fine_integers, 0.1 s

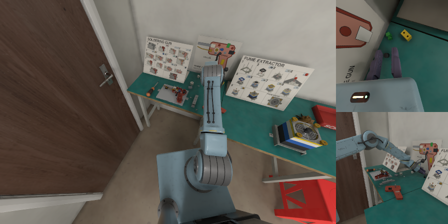R 741 -379 63, 25 -76 -60, -96 -12 -25, 21. Head -9 55. Camera 11 174 688, 57 -9 -82, -15 -99 0
74096,-37855,6313,17715,-17676,11107,2132,-1488,9600

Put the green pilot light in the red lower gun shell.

75147,-41565,6004,18558,-14466,10942,2131,-1496,9600
